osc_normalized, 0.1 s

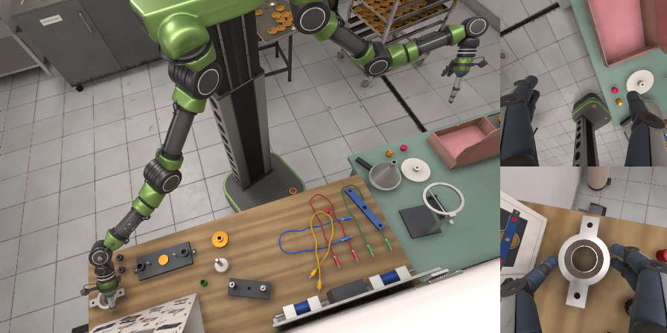R 258 -911 884, -2 -52 -85, -100 3 0, 78, tips 0 -48 146, 12 47 146, -12 47 147. L 458 701 1069, 4 4 -100, 69 -73 0, 126, tips 0 75 145, 12 -74 147, -12 -74 147. Base. Camera 747 -428 2047, -45 22 -87, 58 81 -10

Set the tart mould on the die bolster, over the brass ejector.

[-0.002, 0.003, -0.006, 0.000, 0.000, 0.000, -0.10, 0.000, 0.017, 0.000, 0.000, -0.016, 0.000, 0.000, -0.016, 0.000, 0.000, 0.000, 0.000, 0.000, 0.000, 0.000, -1.00, 0.000, 0.000, 0.000, 0.000, 0.000, 0.000, 0.000, 0.000, 0.000, 0.000, 0.000, 0.000]
